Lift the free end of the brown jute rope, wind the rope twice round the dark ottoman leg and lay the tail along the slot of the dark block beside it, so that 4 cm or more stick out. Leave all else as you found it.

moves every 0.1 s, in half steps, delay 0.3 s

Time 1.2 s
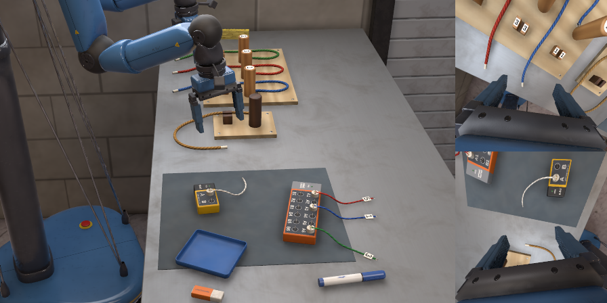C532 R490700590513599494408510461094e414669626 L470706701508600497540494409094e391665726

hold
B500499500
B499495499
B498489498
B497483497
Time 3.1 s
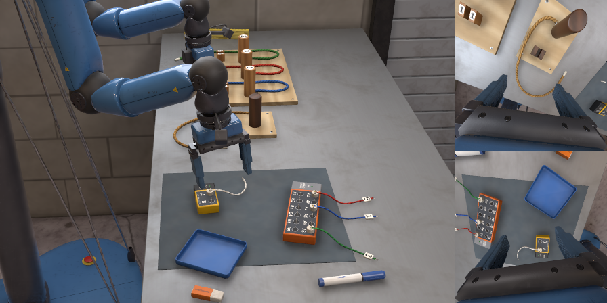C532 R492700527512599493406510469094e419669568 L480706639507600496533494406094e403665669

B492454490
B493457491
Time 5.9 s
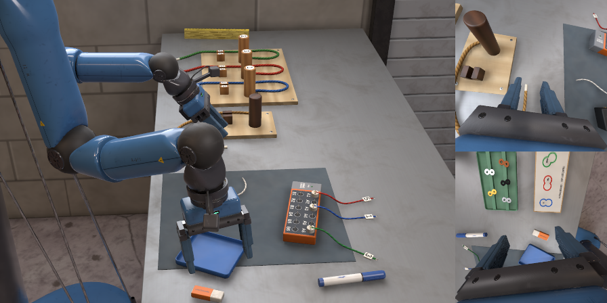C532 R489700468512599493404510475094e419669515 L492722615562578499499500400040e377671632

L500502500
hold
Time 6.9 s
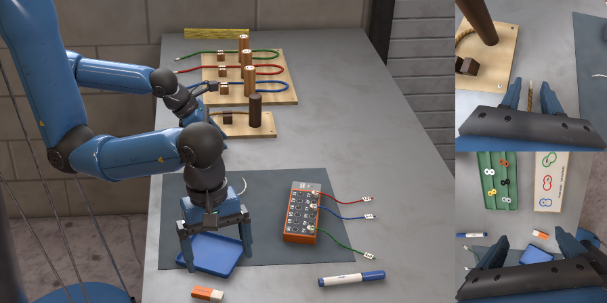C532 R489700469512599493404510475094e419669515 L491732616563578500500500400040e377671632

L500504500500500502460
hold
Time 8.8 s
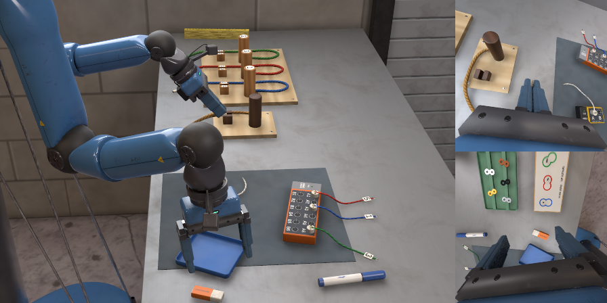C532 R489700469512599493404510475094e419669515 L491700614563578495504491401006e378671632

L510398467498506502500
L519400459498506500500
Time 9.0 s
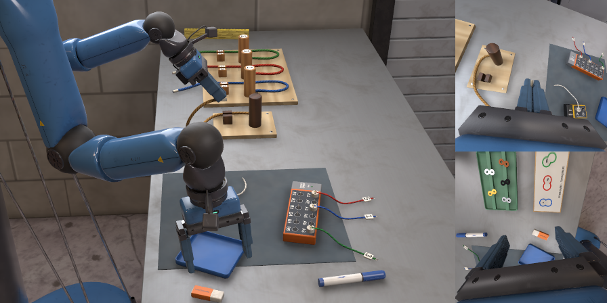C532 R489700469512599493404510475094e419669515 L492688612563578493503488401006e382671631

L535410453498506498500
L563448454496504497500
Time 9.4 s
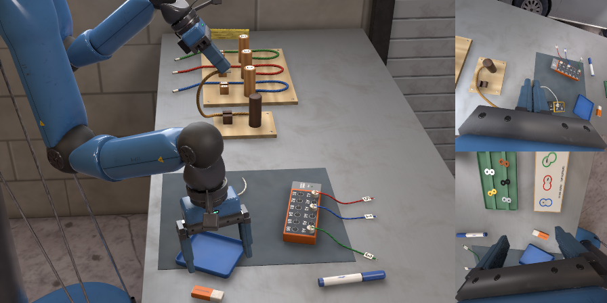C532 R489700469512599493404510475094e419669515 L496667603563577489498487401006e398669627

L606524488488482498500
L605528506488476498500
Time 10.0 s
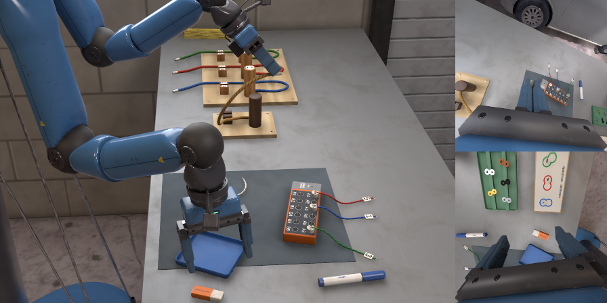C532 R489700469512599493404510475094e419669515 L529671599565576492516477404006e421661621

L570542575486462498500
L558544587484460499500
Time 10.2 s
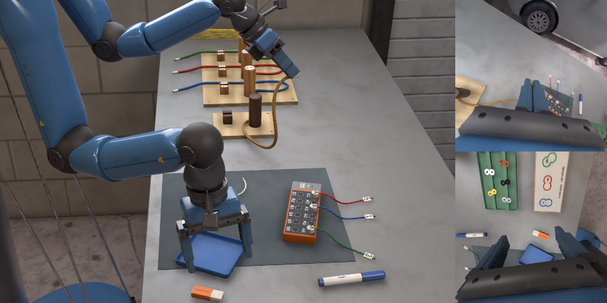C532 R489700469512599493404510475094e419669515 L539675604566575496527472408006e427657622

L544544595484458499500
L531544601482454501500
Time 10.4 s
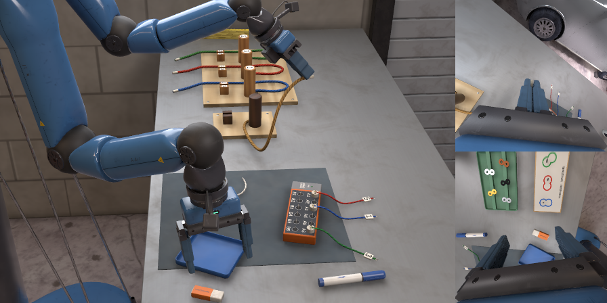C532 R489700469512599493404510475094e419669515 L548679612566575501539467414006e432655623

L520542605480452500500
L509534609480450500500
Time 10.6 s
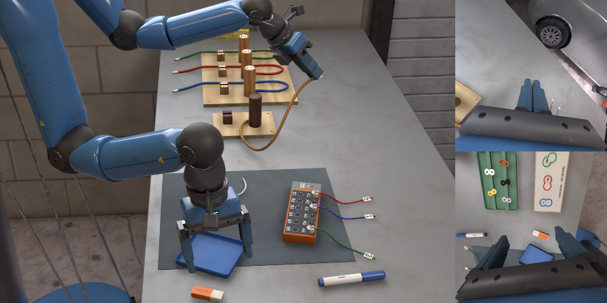C532 R489700469512599493404510475094e419669515 L553684622566575507552462424006e436652626

L499526611478450498500
L487518611478448498500
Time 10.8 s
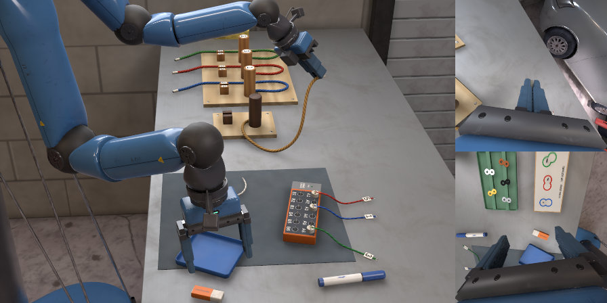C532 R489700469512599493404510475094e419669515 L556689636563577514568455442006e439650629

L473510607478448498500
L460506601476448498500
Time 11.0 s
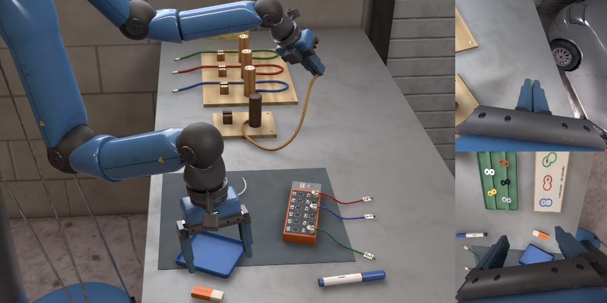C532 R489700469512599493404510475094e419669515 L556691645561577518575451456006e440649633

L447506592476448498500
L436504584476448496500
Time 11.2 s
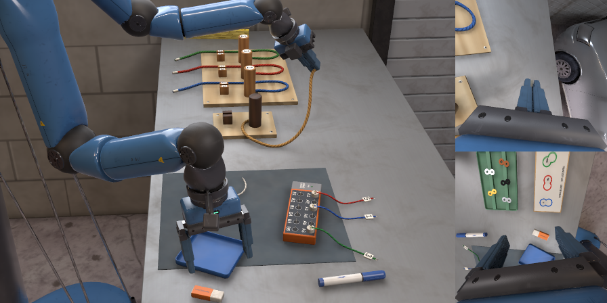C532 R489700469512599493404510475094e419669515 L553693657557579523582448476006e440649637

L426506574476448496500
L416506562476448496500
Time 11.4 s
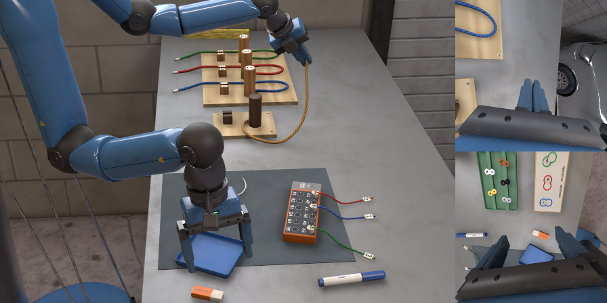C532 R489700469512599493404510475094e419669515 L548693668553581526584446498006e438650640

L410506551476448496500
L404506536474450496500
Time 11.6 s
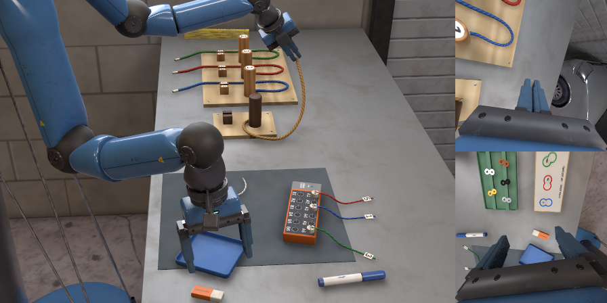C532 R489700469512599493404510475094e419669515 L539694676549582529581445520006e433654643

L401506523475450494500
L399508511475450494500
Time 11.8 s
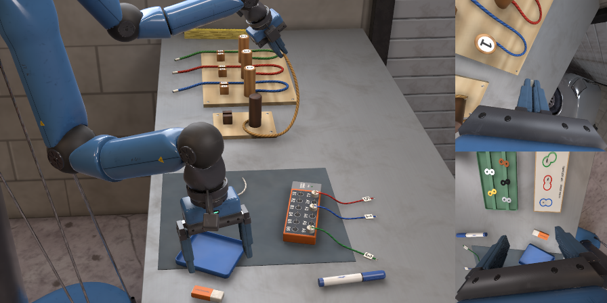C532 R489700469512599493404510475094e419669515 L529695682544584531574446541006e427657644

L404508501475452494500
L440504498484470497500
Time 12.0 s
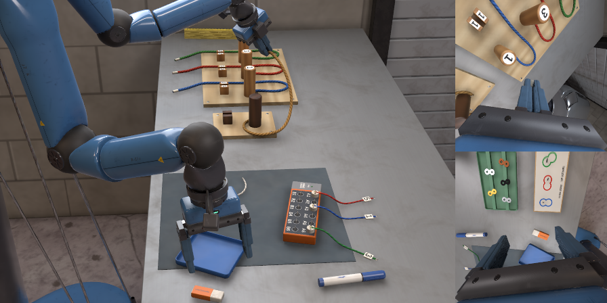C532 R489700469512599493404510475094e419669515 L518695685541586530563449559006e420661644

hold
hold
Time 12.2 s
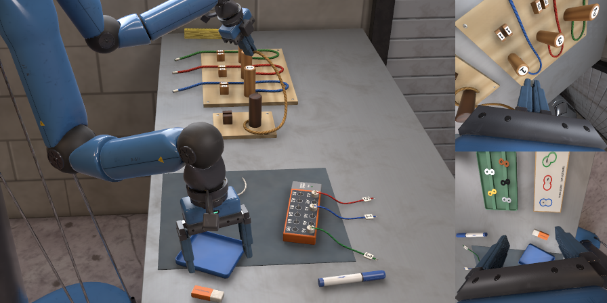C532 R489700469512599493404510475094e419669515 L507696686538588529548454575006e412665643

L502502498
hold
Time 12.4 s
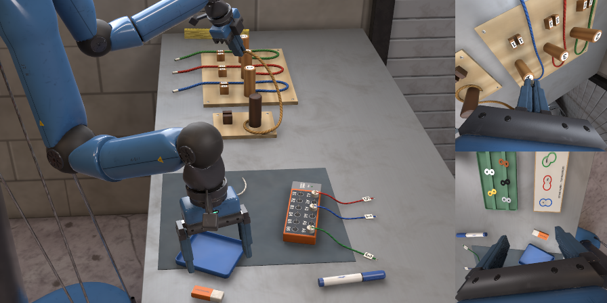C532 R489700469512599493404510475094e419669515 L505696685537588529545456578006e411665643

L476502498494490497500
L432506494483468493500
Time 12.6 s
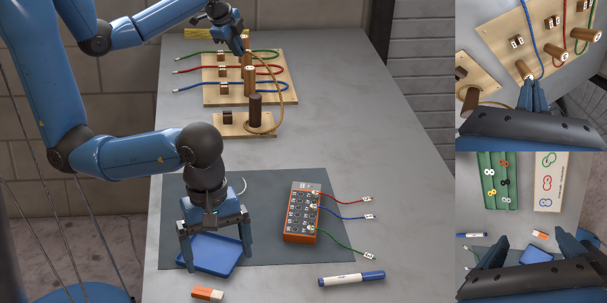C532 R489700469512599493404510475094e419669515 L505696685536589529545456578006e411665643

L401510487477454492500
L392512481475450492500
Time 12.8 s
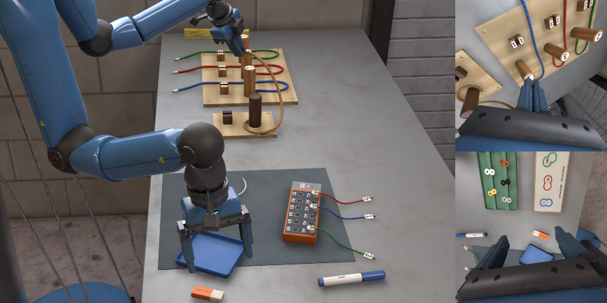C532 R489700469512599493404510475094e419669515 L503697685536589528543457580006e409666642

L393512471475452492500
L397514462477456494500
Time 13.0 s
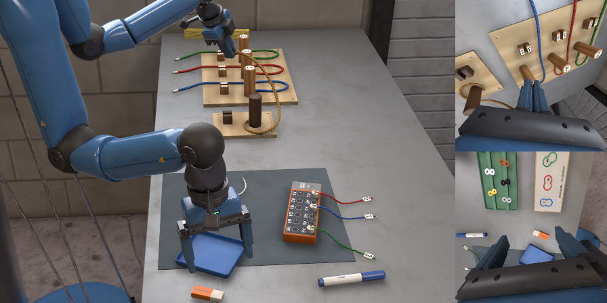C532 R489700469512599493404510475094e419669515 L492698684534590527526464589006e401668640

L405516451477460494500
L411514438479464494500
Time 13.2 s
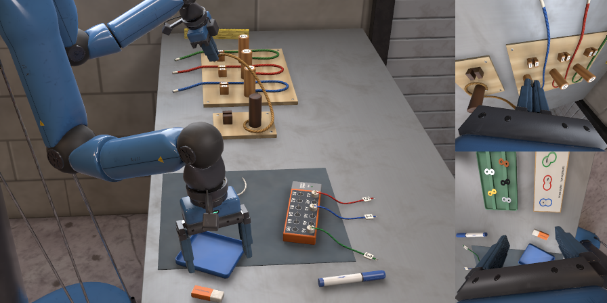C532 R489700469512599493404510475094e419669515 L480699681533591524508472596006e392670637

L422514423479470494500
L434514411477476494500
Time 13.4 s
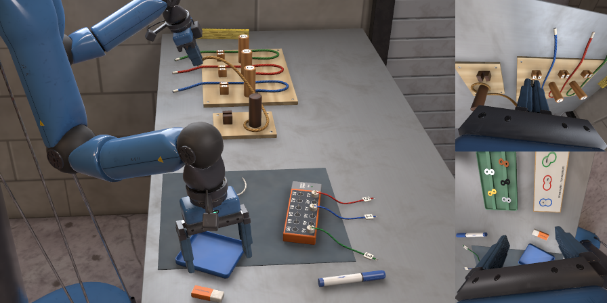C532 R489700469512599493404510475094e419669515 L470701676532593521492480598006e382671632

L450514404477482494500
L465516396477486494500
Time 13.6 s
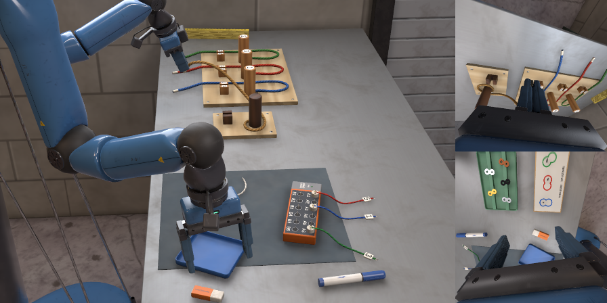C532 R489700469512599493404510475094e419669515 L461702667531593518480488597006e372671628

L479518391476490496500
L489520386474494496500
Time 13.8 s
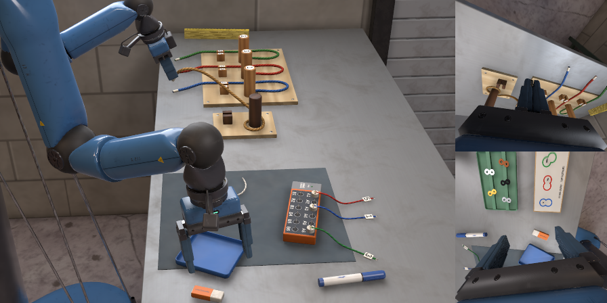C532 R489700469512599493404510475094e419669515 L455704657532594512472497596006e362669626

L502520387474496497500
L516518387474496499500
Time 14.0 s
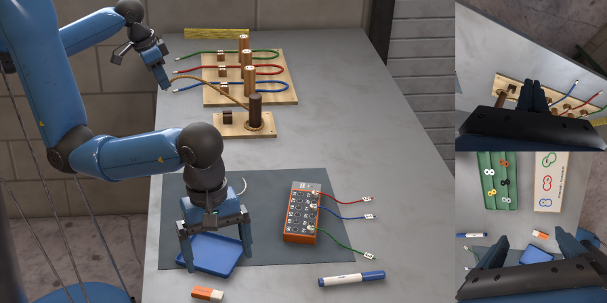C532 R489700469512599493404510475094e419669515 L452705645534594506468506594006e356668627

L530516389474494499500
L541516393473492501500
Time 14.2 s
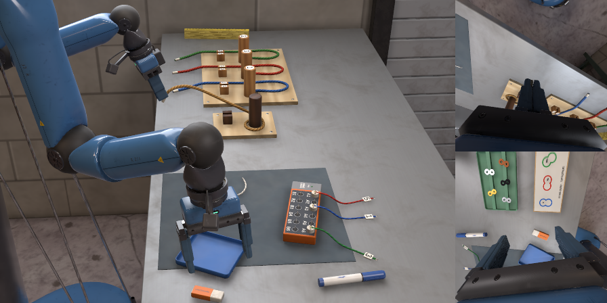C532 R489700469512599493404510475094e419669515 L452708632535594498466515593006e353667631

L556514400473486501500
L571512409475480504500
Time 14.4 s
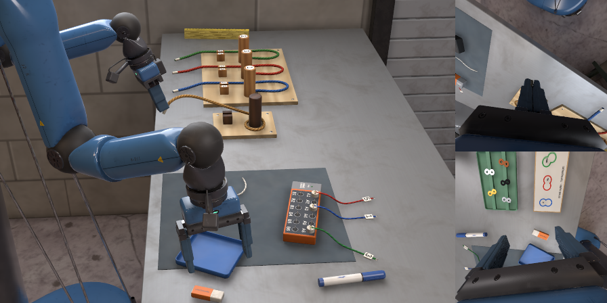C532 R489700469512599493404510475094e419669515 L455710620535593490463523590006e356668634

L581512421475474504500
L591510435473466503500
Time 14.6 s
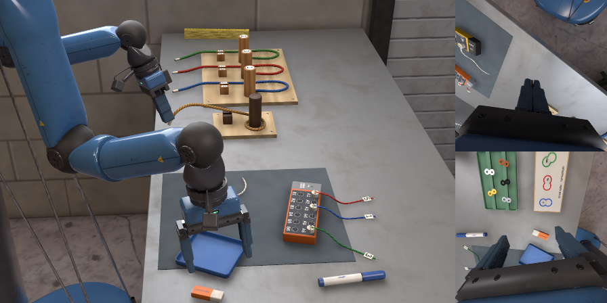C532 R489700469512599492404510475094e419669515 L460711609535592483458532585006e363669635

L599510446473460505500
L607508460473456505500
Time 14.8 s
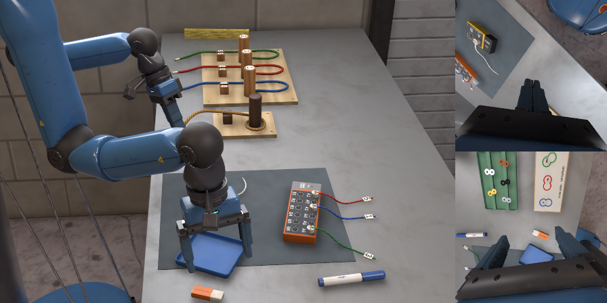C532 R489700469512599492404510475094e419669515 L469713600535591478449538577006e372671634

L610508473473452503500
L612506485473450503500
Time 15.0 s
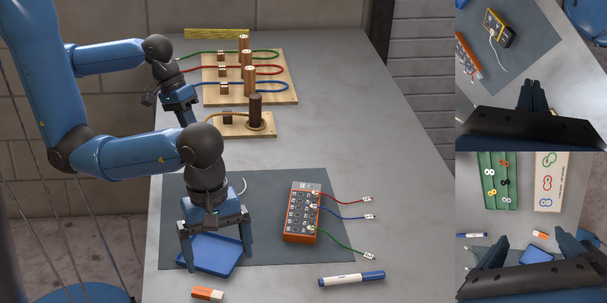C532 R489700469512599493404510475094e419669515 L479714594536590474437544564006e382671631

L612502497473450503500
L614500508473450503500
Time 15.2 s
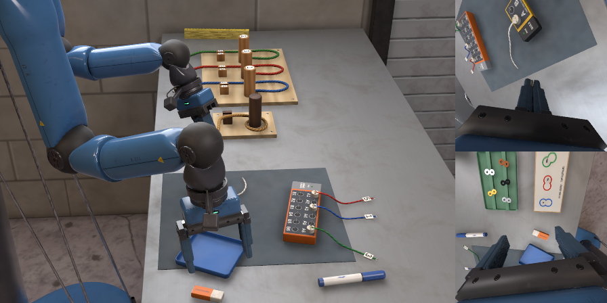C532 R489700469512599493404510475094e419669515 L491716591539588472426548547006e391670629

L613500518473448503500
L611498530475448504500
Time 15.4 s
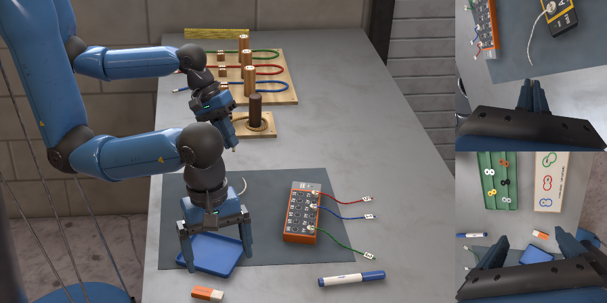C532 R489700469512599493404510475094e419669515 L503716591543585471418551527006e400669627

L607496541475448502500
L601494552475448502500
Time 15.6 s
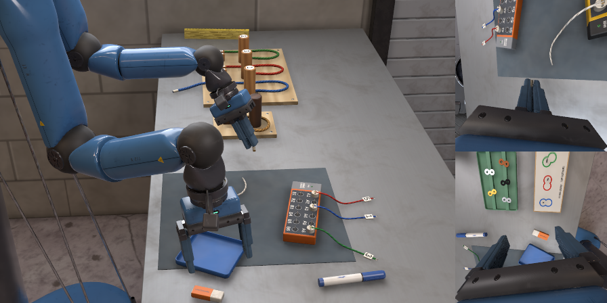C532 R489700469512599493404510475094e419669515 L516717592547583471414550505006e410666625

L593494563476448500500
L585494574476448500500
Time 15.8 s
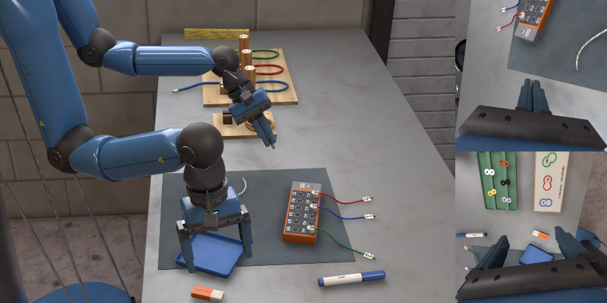C532 R489700469512599493404510475094e419669515 L527717596551581473414549483006e418663625

L574496586476448500500
L562496596476448500500
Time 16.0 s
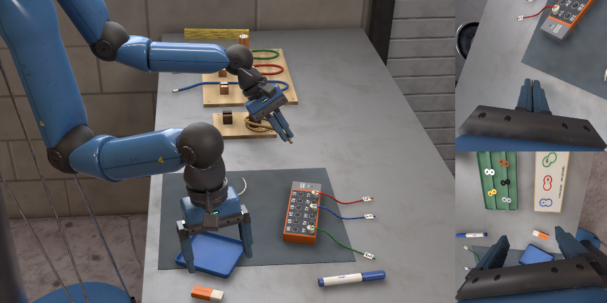C532 R489700469512599493404510475094e419669515 L537716603556579476419545462006e426659626

L549496604478448498500
L534496609480450499500
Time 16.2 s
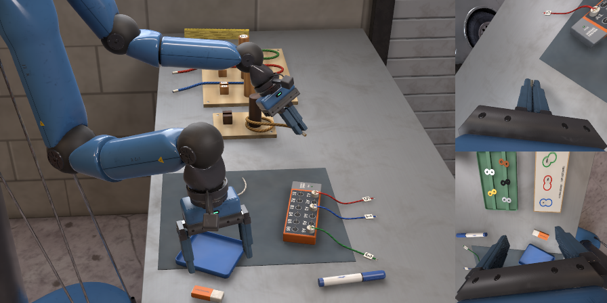C532 R489700469512599493404510475094e419669515 L546716612560577480429540442006e432655629

L515496612482454499500
L498498613484456497500
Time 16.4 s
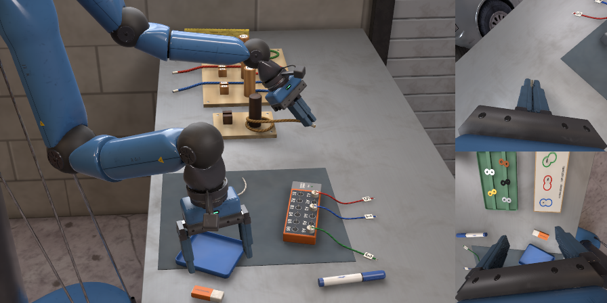C532 R489700469512599493404510475094e419669515 L551716623564576485442534426006e436652632

L479498610486458498500
L459498605488460500500
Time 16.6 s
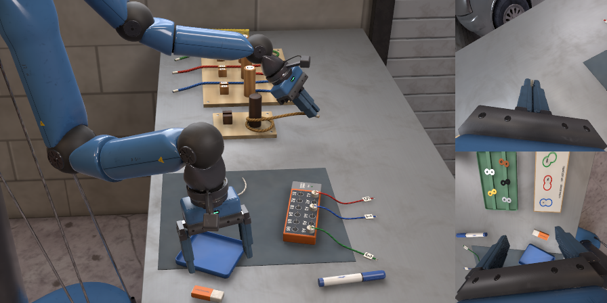C532 R489700469512599493404510475094e419669515 L553716636566575491456528415006e437651636

L443500596488462500500
L429500583488462498500
